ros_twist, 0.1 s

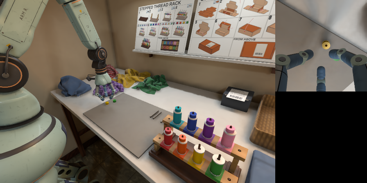R 339 23 848, -1 -1 -100, 100 0 -1, 36, tips 0 -26 146, 23 13 146, -22 13 146. Base. Camera -17 -615 1228, 62 64 -46, 69 -72 -8

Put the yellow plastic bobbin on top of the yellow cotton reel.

twist: {linear: {x: 0.010, y: 0.030, z: -0.081}, angular: {x: 0.00, y: 0.00, z: 0.00}}
gripper: {position: 0.036}
thumb: {thumb_x: 0.000, thumb_y: 0.000, thumb_z: 0.000}
index: {index_x: 0.000, index_y: 0.000, index_z: 0.000}
middle: {middle_x: 0.000, middle_y: 0.000, middle_z: 0.000}
cmd_vel: {linear: {x: 0.000, y: 0.000}, angular: {z: 0.00}}
